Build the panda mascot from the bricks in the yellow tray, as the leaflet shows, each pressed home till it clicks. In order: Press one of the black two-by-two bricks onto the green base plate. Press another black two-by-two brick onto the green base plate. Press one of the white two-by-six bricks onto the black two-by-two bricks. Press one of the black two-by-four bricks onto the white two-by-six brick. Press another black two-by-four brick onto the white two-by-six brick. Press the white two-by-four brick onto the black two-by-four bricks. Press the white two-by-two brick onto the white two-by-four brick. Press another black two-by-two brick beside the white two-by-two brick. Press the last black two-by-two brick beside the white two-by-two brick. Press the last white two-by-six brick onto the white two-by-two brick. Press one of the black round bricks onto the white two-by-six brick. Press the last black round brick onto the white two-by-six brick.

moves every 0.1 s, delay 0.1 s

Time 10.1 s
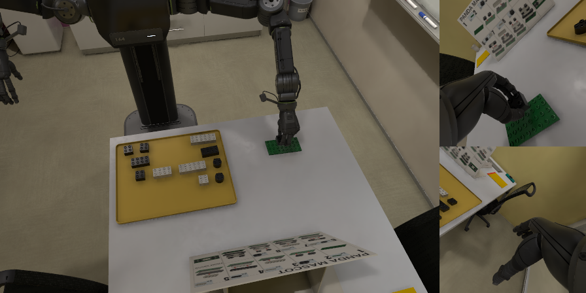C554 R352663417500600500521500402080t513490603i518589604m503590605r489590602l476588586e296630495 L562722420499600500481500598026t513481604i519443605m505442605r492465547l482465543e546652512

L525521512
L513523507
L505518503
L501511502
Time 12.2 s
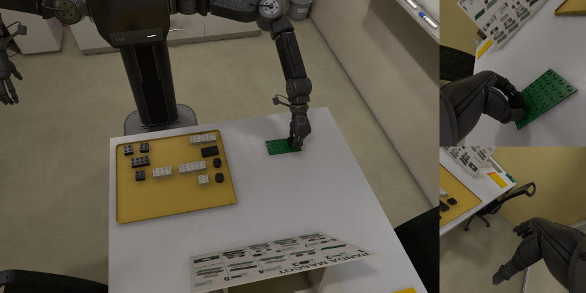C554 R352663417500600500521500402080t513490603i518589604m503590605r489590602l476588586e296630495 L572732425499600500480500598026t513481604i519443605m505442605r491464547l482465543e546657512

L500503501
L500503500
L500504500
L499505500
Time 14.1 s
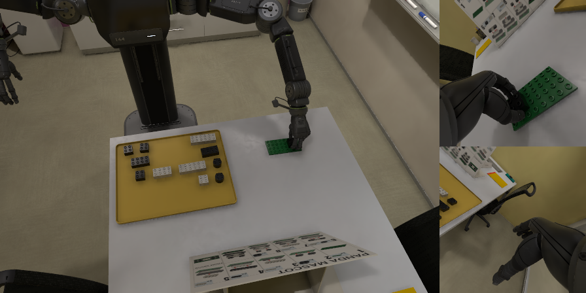C554 R352663417500600500521500402080t513490603i518589604m503590605r489590602l476588586e296630495 L572734424499600500480500598030t512484604i519442605m505442605r491464547l482465543e546659510

L499488501t500504500i500493500m500495500r500501501l500500501
L498480501m500495500l501502502
L494469499t501501500r500502505l500502504e503485507
L486462498r500501504l500501503
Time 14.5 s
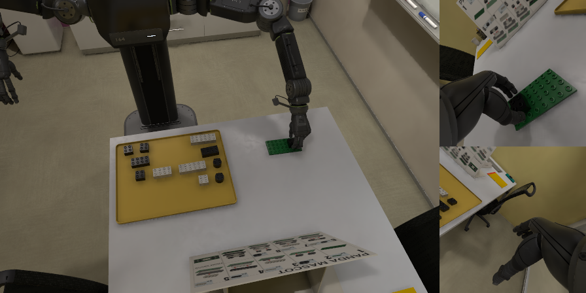C554 R352663417500600500521500402080t513490603i518589604m503590605r489590602l476588586e296630495 L572731425499600500480500598038t512487605i519436605m505437605r491465548l482466544e546658512

L468465492l500500502
L450475488r500500502l501500501
L438486484l501500501
L432492483r500500502l501500501
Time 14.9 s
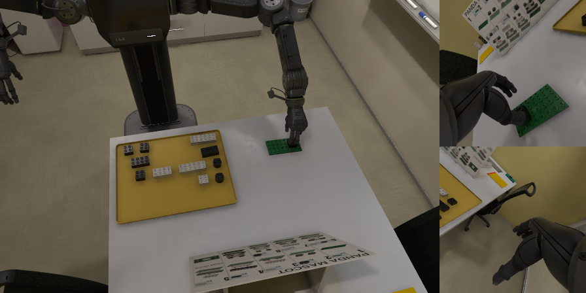C554 R352663417500600500521500402080t513490603i518589604m503590605r489590602l476588586e296630495 L564721422499600500480500598039t513487604i519435605m505436605r491466552l482467547e547652514

L430495482l500500501e495493481
L429497482r500500502l500500501e493491476
L430499483l500500501
L430500483r500500502l500500501
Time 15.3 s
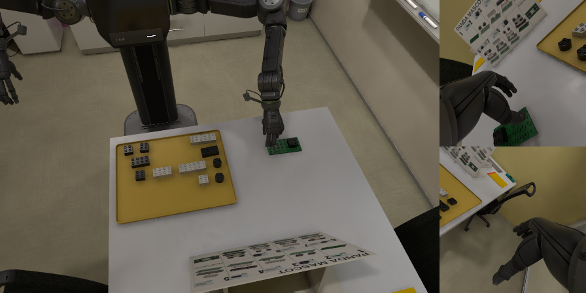C554 R352663417500600500521500402080t513490603i518589604m503590605r489590602l476588586e296631495 L542719416500600500480500598039t513487604i519435605m505436605r491466554l482467548e546650510

L430501483l500500501
L430502482
L430503482l501500501e481499460
L430503483500501500500e476499456
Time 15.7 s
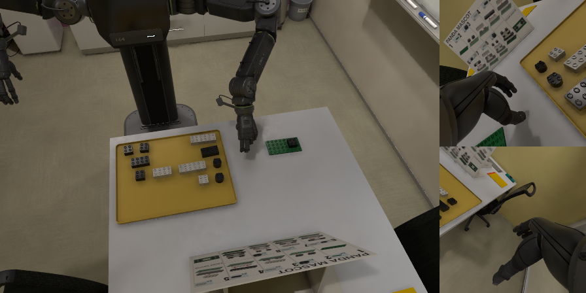C554 R352663417500600500521500402080t513490603i518589604m503590605r489590602l476588586e296631495 L520719410500600500480500598039t513487604i519435605m505436605r491466555l482467549e542649499

L430502483e473499456
L431503483e469503455
L431502483e465503455
L431503483e462503457
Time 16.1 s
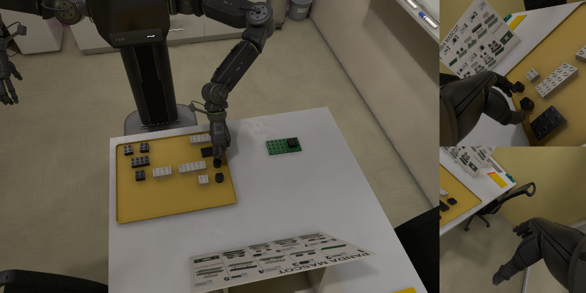C554 R352663417500600500521500402080t513490603i518589604m503590605r489590602l476588586e296630495 L497720404500600500481500598039t513487604i519435605m505436605r491466556l482467550e534649485

L431502483
L431503483
L430502483
L430503483e448509464
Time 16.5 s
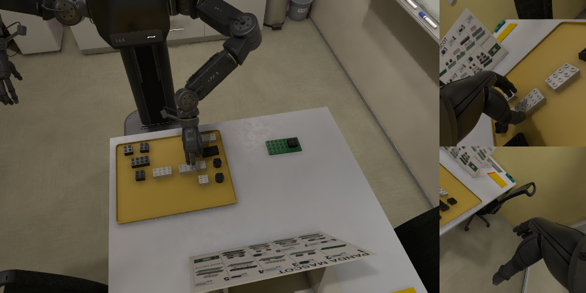C554 R352663417500600500521500402080t513490603i518589604m503590605r489590602l476588586e296631495 L475721397500600500481500598039t513487604i519435605m505436605r491466556l482467550e521650471

L431502483e446507468
L432502483e443507472
L437502484e445509477
L444502486e449510482
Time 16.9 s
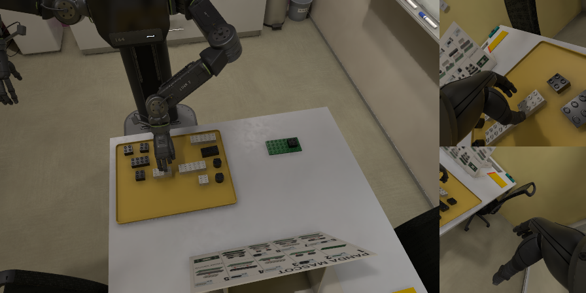C554 R352663417500600500521500402080t513490603i518589604m503590605r489590602l476588586e296630495 L453722391500600501481499598039t513487604i519435605m505435605r491466556l482467550e504653460

L456501490e459507488
L469501493
L482500497
L492500499
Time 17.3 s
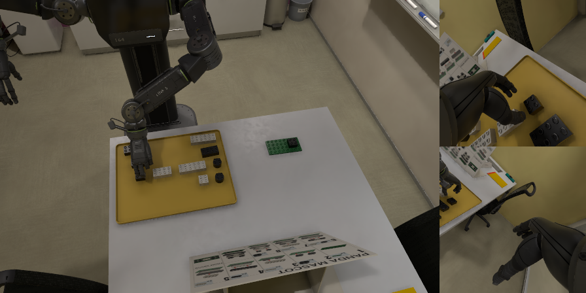C554 R352663417500600500521500402080t513490603i518589604m503590605r489590602l476588586e296630495 L437723387500600501481499598039t513487604i519435605m505435605r491466556l482467550e490655455

hold
hold
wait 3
L502499501
hold
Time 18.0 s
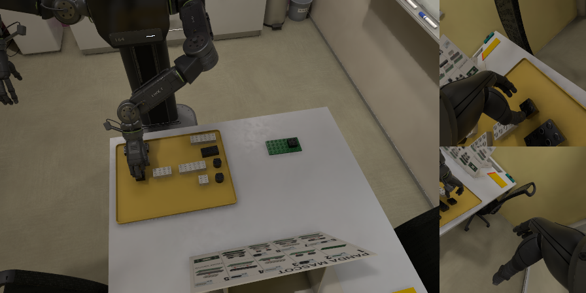C554 R352663417500600500521500402080t513490603i518589604m503590605r489590602l476588586e296630495 L434723386500600500481500598039t513487604i519435605m505436605r491466556l482467550e487656454

hold
hold
hold
L501505502
L500511502500501500500
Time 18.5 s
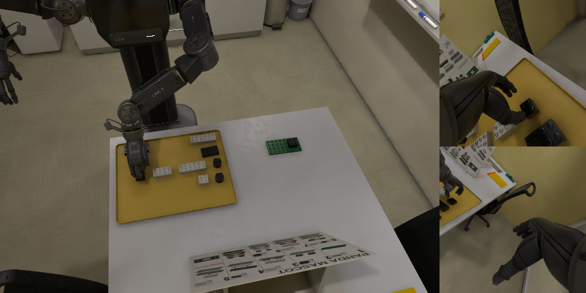C554 R352663417500600500521500402080t513490603i518589604m503590605r489590602l476588586e296630495 L435723386500600500481500598039t513487604i519435605m505436605r491466556l482467550e488656454

L500516503
L500518502
L500518502
L501518501
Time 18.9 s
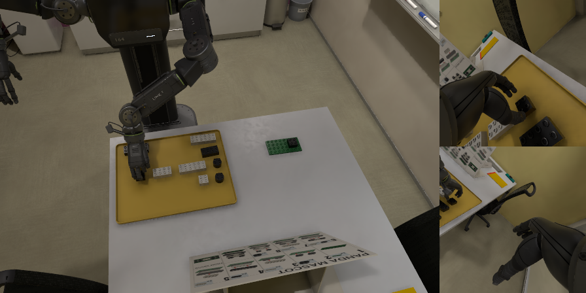C554 R352663417500600500521500402080t513490603i518589604m503590605r489590602l476588586e296630495 L434728387500600500482500598039t513487604i519435605m505436605r491466556l482467550e487658454

L501516501
L501514501
L500509501
hold
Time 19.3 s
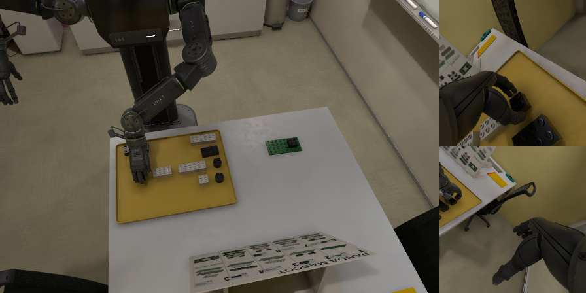C554 R352663417500600500521500402080t513490603i518589604m503590605r489590602l476588586e296630495 L435734386500600500482500598039t513487604i519435605m505436605r491466556l482467550e486662454

hold
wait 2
Lt500495500i501505500m500505500
hold
Lt500495500i500505500
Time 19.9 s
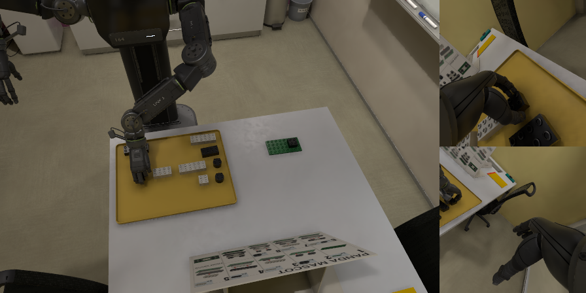C554 R352663417500600500521500402080t513490603i518589604m503590605r489590602l476588586e296630495 L434734387500600500482500598037t513486605i520436605m505436605r491466556l482467550e486663454

Lt500496500i500505500m500505500
Lt500501500i500505500
Lt500497500i500502500m500501500
Lt501487497i499504499m500503498r500500498l500500499
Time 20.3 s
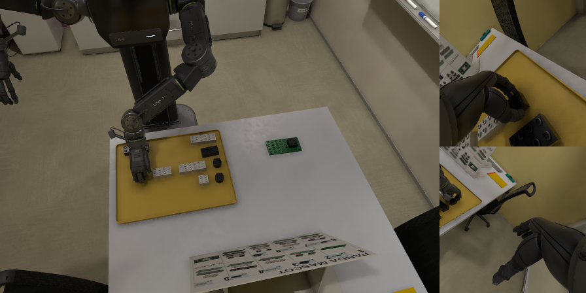C554 R352663417500600500521500402080t513490603i518589604m503590605r489590602l476588586e296630495 L434734387500600500482500598029t513483605i520441606m505441605r491466556l482467550e486663454

Lt502477494i499507498m500506497l500500498
L501496501t502476493i499510497m500509496r500500497
L501488501i499512496m500511496l501500498
L503477502m500512496r500500498l501499498e506484500
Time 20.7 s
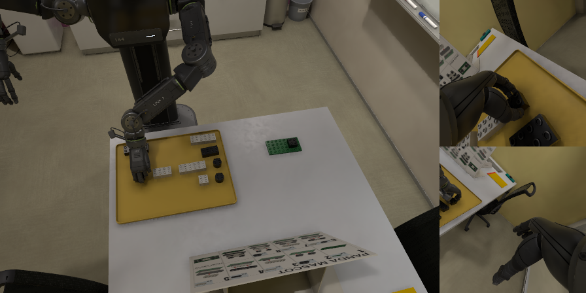C554 R352663417500600500521500402080t513490603i518589604m503590605r489590602l476588586e296630495 L434734387500600500482500598026t513480604i520441605m505441605r491466554l482467548e486663454

L507465503i498512497r500500498e512476501
L520463506r500500498l500500498e524475504
L538472511e538478509
L554484516t502477493m499510497r500500498l500500498e550484516
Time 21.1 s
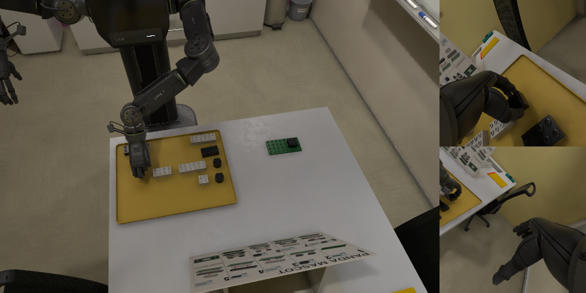C554 R352663417500600500521500402080t513490603i518589604m503590605r489590602l476588586e296630495 L436725387500600500482500598026t513481604i520442605m505442605r492466551l482466546e490657455

L564493519e556488522
L567497520e556492526
L568499520r500499498l500499499e552494528
L568500520e552495533
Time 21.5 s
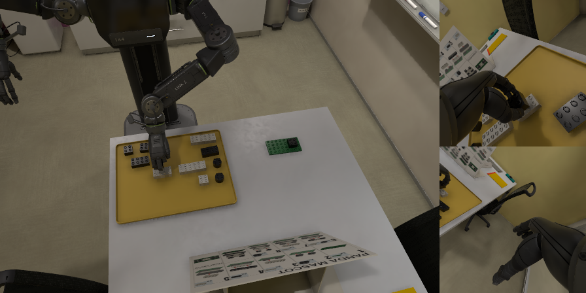C554 R352663417500600500521500402080t513490603i518589604m503590605r489590602l476588586e296631495 L454722392500600499482500598026t513481604i520442605m505442605r492466549l482466544e506652461

L568500520e548494535
L568500520
L568500520
L568500520
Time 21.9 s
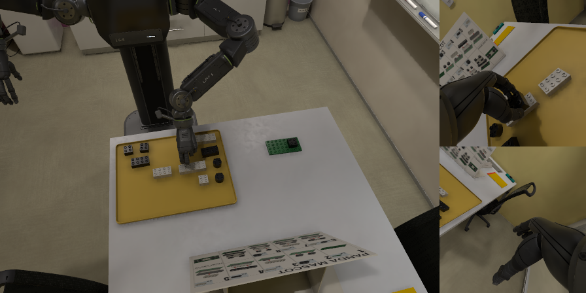C554 R352663417500600500521500402080t513490603i518589604m503590605r489590602l476588586e296631495 L476722399500600500482500598026t513481604i520442605m505442605r492465548l482466544e522650472

L568500520e535499541
L568500520e532497543
L568500520e528496542
L567500520e524497541
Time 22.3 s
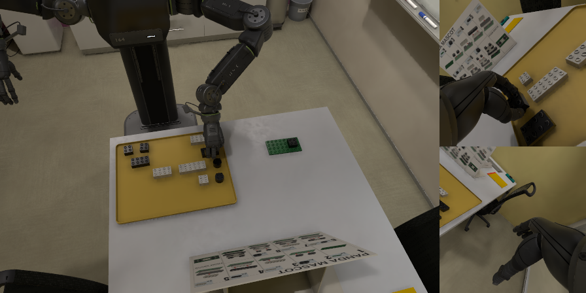C554 R352663417500600500521500402080t513490603i518589604m503590605r489590602l476588586e296631495 L498722405500600500482500598026t513481604i520442605m505442605r492465548l482466544e535650486

L567500520
L567500520
L567499519
L567500520500500499500
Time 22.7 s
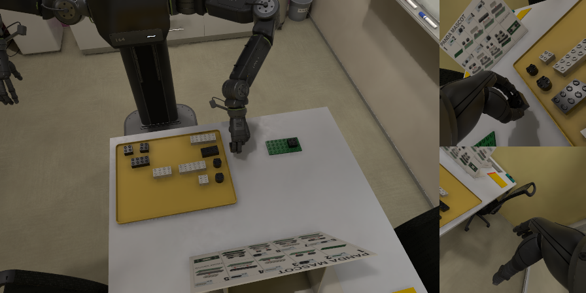C554 R352663417500600500521500402080t513490603i518589604m503590605r489590602l476588586e296631495 L519722411500600500482500598026t513481604i520442605m505442605r492465548l482466544e542649499

L567500520e510502530
L565501519e507500525
L561502518
L552508515
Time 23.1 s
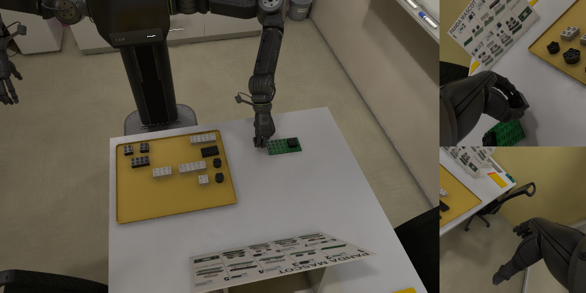C554 R352663417500600500521500402080t513490603i518589604m503590605r489590602l476588586e296631495 L541722418500600500482500598026t513481604i520442605m505442605r492465548l482466544e546650510

L539515512
L525521508
L513522504
L505518502
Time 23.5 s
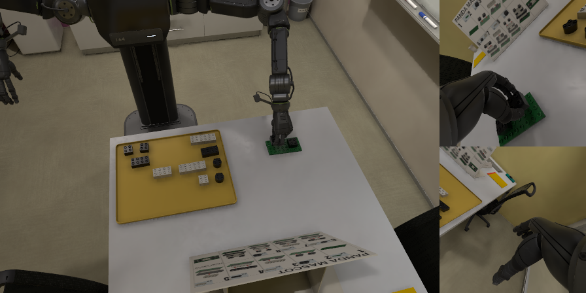C554 R352663417500600500521500402080t513490603i518589604m503590605r489590602l476588586e296631495 L555726422500600500482500598026t513481604i520442605m505442605r492465548l482466544e547652513

L502511501
hold
hold
hold
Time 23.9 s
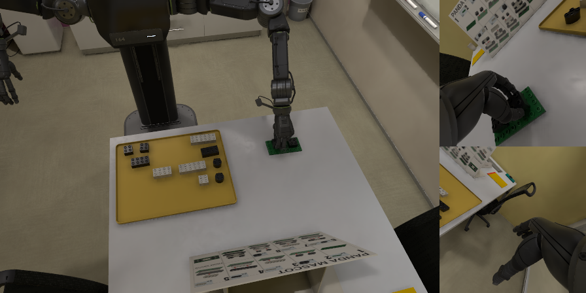C554 R352663417500600500521500402080t513490603i518589604m503590605r489590602l476588586e296631495 L557731422500600500482500598026t513481604i520442605m505442605r492465548l482466544e546654511

L499499501
hold
L499500501
L499501502499501500500
L500502502
L500503501
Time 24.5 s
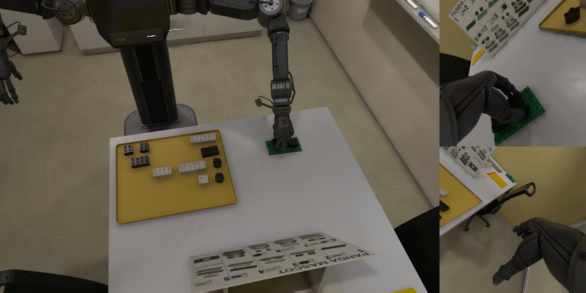C554 R352663417500600500521500402080t513490603i518589604m503590605r489590602l476588586e296631495 L557731422500600500482500598026t513481604i520442605m505442605r492465548l482466544e546654512

L500503501
L499503500
L499503501
L499503501
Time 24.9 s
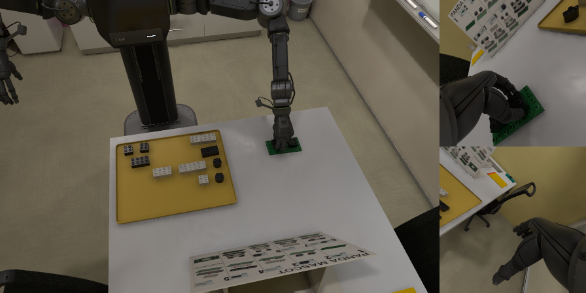C554 R352663417500600500521500402080t513490603i518589604m503590605r489590602l476588586e296631495 L557733422500600500483500598026t513481604i520442605m505442605r492465548l482466544e546654511

L500504501
L500504501
L500506501
L500507500
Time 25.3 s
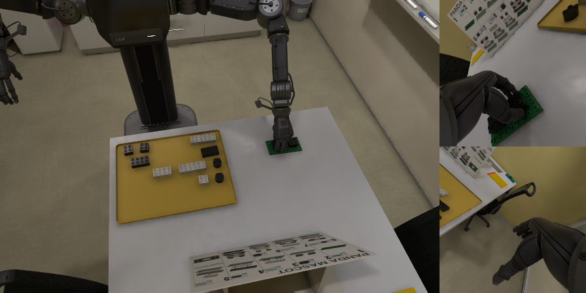C554 R352663417500600500521500402080t513490603i518589604m503590605r489590602l476588586e296631495 L557733422500600499483501598026t513480604i520442605m505442605r492465548l482466544e546655511

L500508500
L500509501
hold
L500507501
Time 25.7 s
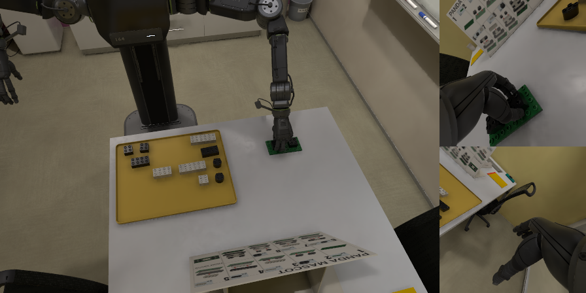C554 R352663417500600500521500402080t513490603i518589604m503590605r489590602l476588586e296631494 L557734422500600499483501598026t512481604i520442605m505442605r492465548l482466544e546655510

hold
R501499500
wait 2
L500504501t501488498i500506499m500505499
L500501501t500499500i500500501m500501500
L500500501t500501500i500499500m500499500
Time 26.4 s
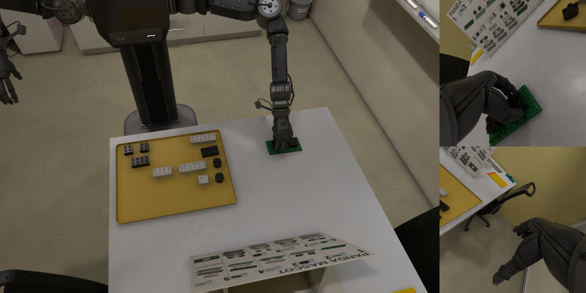C554 R352663417500600500521500402080t513490603i518589604m503590605r489590602l476588586e296631494 L557734422500600499483501598027t512481605i520442605m505442605r492465548l482466544e546655510

L500498501t500501500i500498500m500498500
L500496501t500501500m500498500
L500494501t500502500i500497500m500497500
L500489501t500504500i500496500m500495500r500500502l500501502
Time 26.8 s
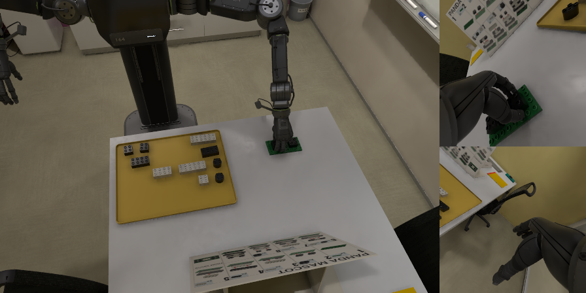C554 R352663417500600500521500402080t513490603i518589604m503590605r489590602l476588586e296631495 L557734422500600500483500598031t512483605i520439606m505439605r492465548l482466544e546655511

L499482501t501503500i500496500l500501503
L496471502r500501505
L489463502m501499500l501502503
L472465504r500500502
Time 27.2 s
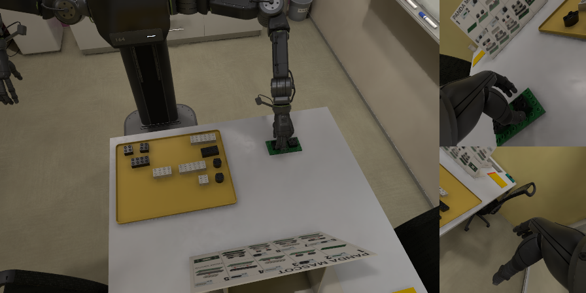C554 R352663417500600500521500402080t513490603i518589604m503590605r489590602l476588586e296631495 L556728422500600499483501598039t513486605i520435606m505435605r492466552l482467546e547654513

L454473505r500500502l501501502
L440484507
L434491507r500500502
L432496507500501501500l500499501
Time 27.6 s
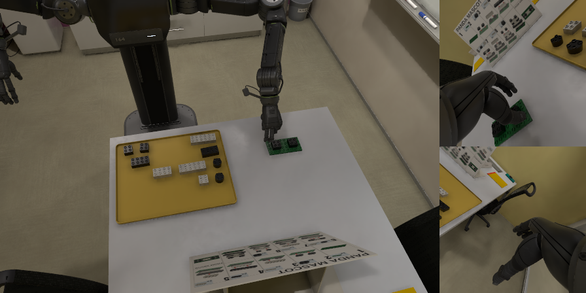C554 R352663417500600500521500402080t513490603i518589604m503590605r489590602l476588586e296631495 L542720424501600499483501598039t513487605i520435606m506435605r492466554l482468549e547652517

L431499508r500500501
L431502508
L431504508l500500501e493499474
L431506507
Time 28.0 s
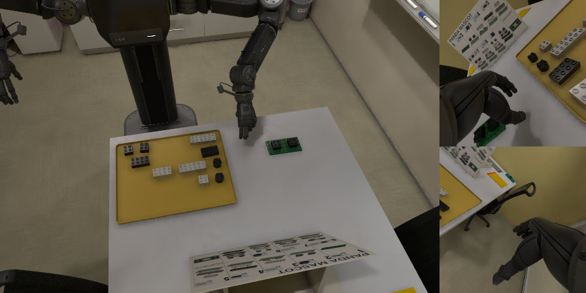C554 R352663417500600500521500402080t513490603i518589604m503590605r489590602l476588586e296631495 L520720426500600499483501599039t513487605i520435606m506435605r492466555l482467550e547652515

L432507507
L438508507
L445507507
L457505506500501501500
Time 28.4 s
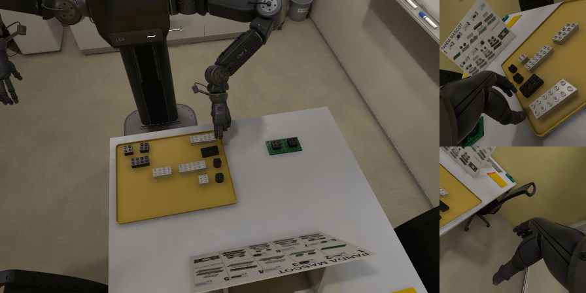C554 R352663417500600500521500402080t513490603i518589604m503590605r489590602l476588586e296631495 L499722427500600499483501599039t513487605i520435606m506435605r492466555l482467550e544652504

L469503504
L483502503
hold
hold
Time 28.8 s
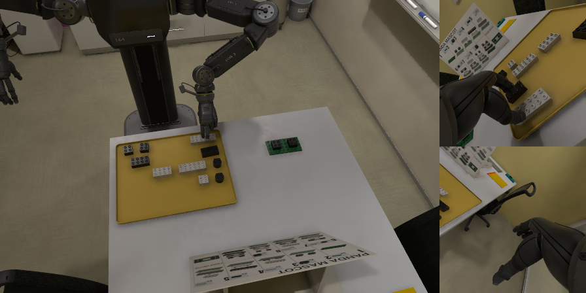C554 R352663417500600500521500402080t513490603i518589604m503590605r489590602l476588586e296631495 L489723428500600500484500599039t513487605i520435606m506435605r492466555l482467550e541654497

hold
hold
L498505500
L497511500500499499500e496503492
L497517500e495504490
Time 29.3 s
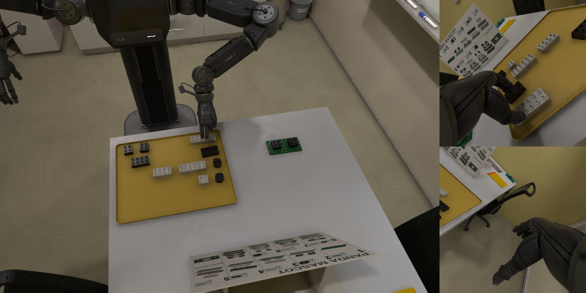C554 R352663417500600500521500402080t513490603i518589604m503590605r489590602l476588586e296631495 L488724428500600500484500599039t513487605i520435606m506435605r492466555l482467550e541654497

L498519500
L499519500500499500500
L499518501
L500516501
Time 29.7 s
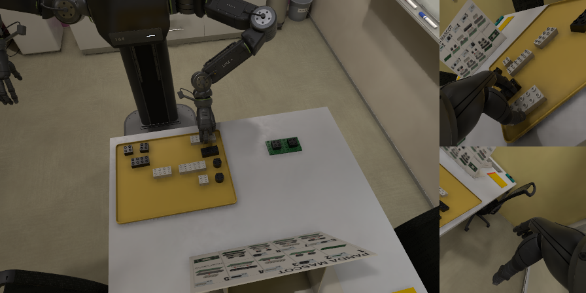C554 R352663417500600500521500402080t513490603i518589604m503590605r489590602l476588586e296630495 L487730428500600500483500599039t513487605i520435606m506435605r492466555l482467550e540656494

L500514501
L500510501
L500505501
hold
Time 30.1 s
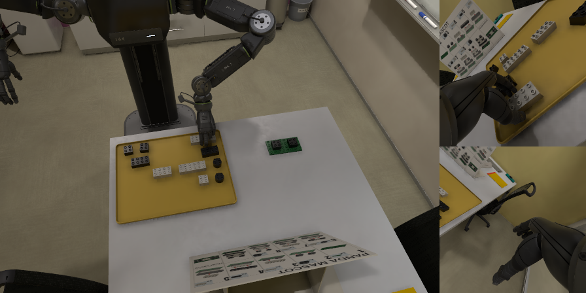C554 R352663417500600500521500402080t513490603i518589604m503590605r489590602l476588586e296630495 L487734428500600500483500598039t513487605i520435606m506435605r492466555l482467550e539659493

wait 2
Lt500495500i500505500m500505500
hold
Lt500495500i500506500m500505500
Lt500495500i500506500m500505500
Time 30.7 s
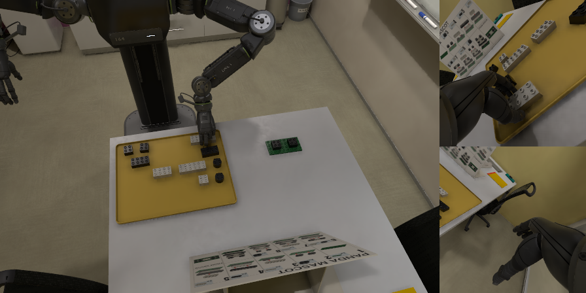C554 R352663417500600500521500402080t513490603i518589604m503590605r489590602l476588586e296630495 L487735428500600500483500598032t513484605i520439606m506438605r492466555l482467550e539659493

Lt500500499i500504500m500505500
Lt500498499i500502499m499500500
Lt501491498i500503499m500501499r500500499l500500499
Lt501485497i499505498m500503498r500500497l500500498
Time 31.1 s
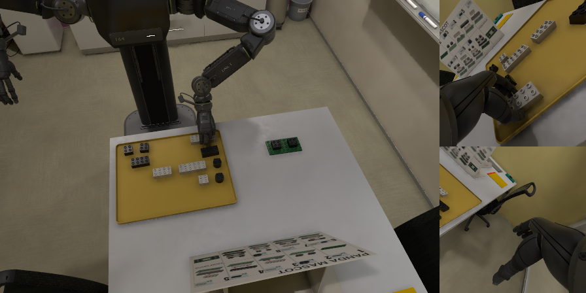C554 R352663417500600500521500402080t513490603i518589604m503590605r489590602l476588586e296630495 L487735428500600500483500598029t513484604i520442606m505442605r492466555l482467550e539659493

Lt501483496i499507498m500506498l501500498
Lt501485497i499508498l501500498
L500495501r500500498l501499498
L500488501m500507498r500500498
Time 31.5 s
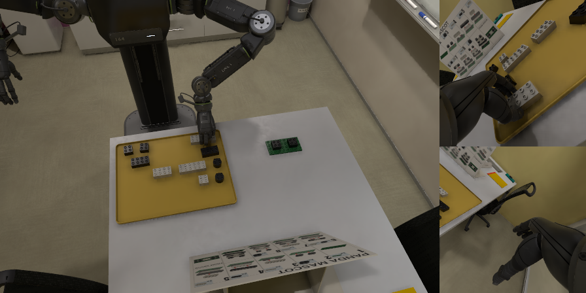C554 R352663417500600500521500402080t513490603i518589604m503590605r489590602l476588586e296630495 L487735428500600500483500598027t512481604i520441605m505441605r492466553l483467548e539659493

L503477501r500500498l500500498
L507465500
L520463499r500500498l500500498
Re501500499 L539471499e514483530
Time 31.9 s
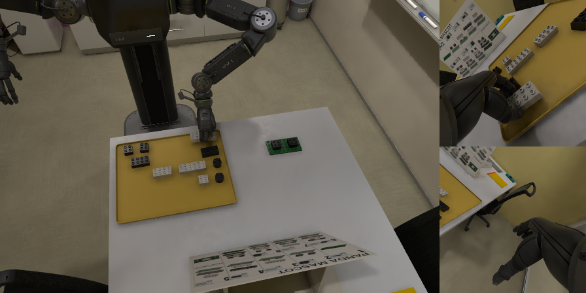C554 R352663417500600500521500402080t513490603i518589604m503590605r489590602l476588586e296630495 L488729428500600500483500598027t512481604i520442605m506441605r492466550l482467546e540657495

L556483498e515488537
L566492497r500499498l500499499e513492538
L569496497
L570498496
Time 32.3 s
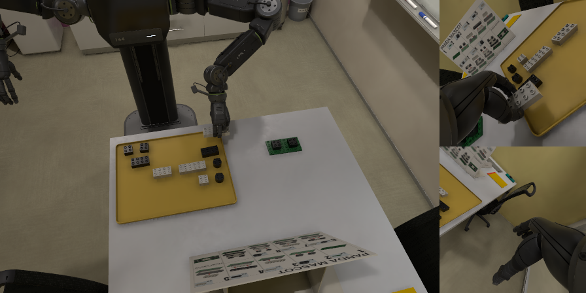C554 R352663417500600500521500402080t513490603i518589604m503590605r489590602l476588586e296630495 L503721427500600500483500598027t512481604i520442605m506441605r492466549l482467544e545652505

L570498496500499500500
L571498496t502486497r499499499l500499499
L570498497
L570499497
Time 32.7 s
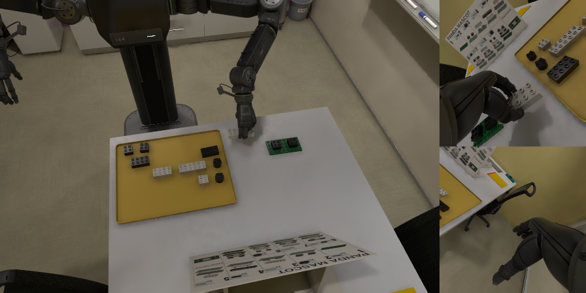C554 R352663417500600500521500402080t513490603i518589604m503590605r489590602l476588586e296630495 L525721426499600501482499598027t513481604i520442605m506441605r492465547l482466544e547652515

L570499497
L569498496e499499499
L564500497e498499494
L556504497e498500490
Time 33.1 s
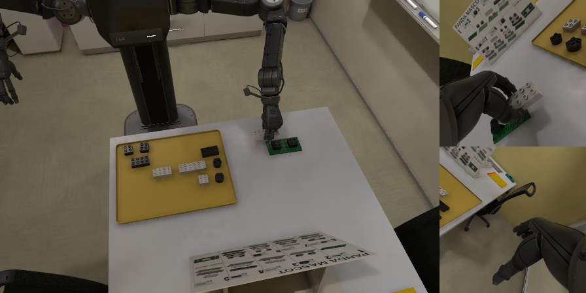C554 R352663417500600500521500402080t513490603i518589604m503590605r489590602l476588586e296630495 L548721425499600501482499598027t513481604i520442605m506441605r491465547l482465543e548652518

L541510498
L525514499
L512514500
hold
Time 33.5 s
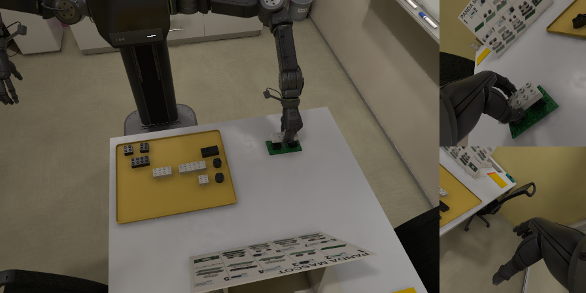C554 R352663417500600500521500402080t513490603i518589604m503590605r489590602l476588586e296630495 L563724424499600500482500598027t513481604i520442605m506441605r491465547l482465543e547653515

hold
hold
hold
hold
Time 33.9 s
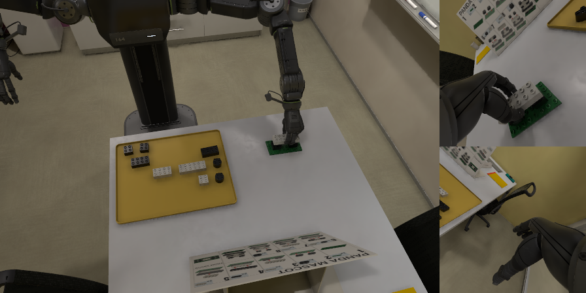C554 R352663417500600500521500402080t513490603i518589604m503590605r489590602l476588586e296630495 L565726424500600500482500598027t513481604i520442605m506441605r491465547l482465543e547654514

hold
hold
L498499500
hold
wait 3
